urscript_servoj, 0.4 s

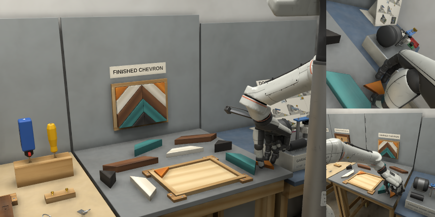R joints -19 -12 128 -60 67 72, 489 27 22, -1 0 -100, 64 -77 -1, 43, tips 21 34 176, 34 99 178, 8 99 178, -14 57 94, -30 56 85. Torso joints 324. Base. Camera -673 541 533, 96 -11 -24, -12 -99 -3
servoj([-0.3348, -0.2151, 2.2396, -1.0484, 1.1768, 1.2509])
rq_move(174)
set_thumb([0.021, 0.034, 0.176])
set_index([0.034, 0.099, 0.178])
set_middle([0.008, 0.099, 0.178])
set_ring([-0.014, 0.057, 0.094])
set_little([-0.030, 0.056, 0.085])
set_torso([0.324])
set_base([0.000, 0.000, 0.0000])

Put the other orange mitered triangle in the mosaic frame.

servoj([-0.3372, -0.2112, 2.2490, -1.0502, 1.1658, 1.2668])
rq_move(173)
set_index([0.034, 0.098, 0.178])
set_ring([-0.015, 0.057, 0.094])
set_little([-0.030, 0.056, 0.084])
